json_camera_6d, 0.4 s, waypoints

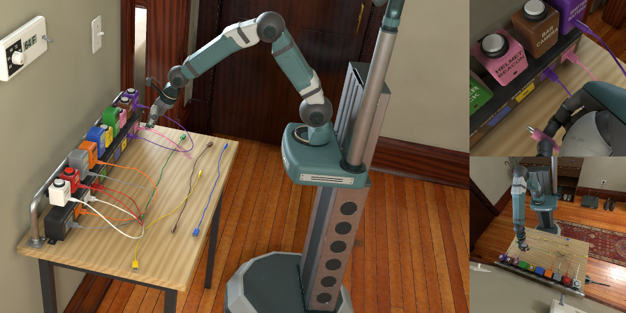R -317 -93 2032, -43 90 -11, -21 3 98, 0, tips 18 36 106, 19 56 108, 6 45 63. Base. Camera 1216, 11 -83 -55
{"arm": {"position": [-0.317, -0.093, 2.032], "rotation": [-0.879, -0.443, -0.176, -0.209, 0.025, 0.978], "gripper": 0.000, "thumb": [0.018, 0.036, 0.106], "index": [0.019, 0.056, 0.108], "middle": [0.006, 0.045, 0.063]}, "base": [0.000, 0.000, 0.000]}

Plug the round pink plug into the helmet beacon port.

{"arm": {"position": [-0.359, -0.104, 2.065], "rotation": [-0.867, -0.498, -0.024, -0.072, 0.077, 0.994], "gripper": 0.000, "thumb": [0.020, 0.046, 0.101], "index": [0.021, 0.046, 0.102], "middle": [0.006, 0.045, 0.063]}, "base": [0.000, 0.000, 0.000]}
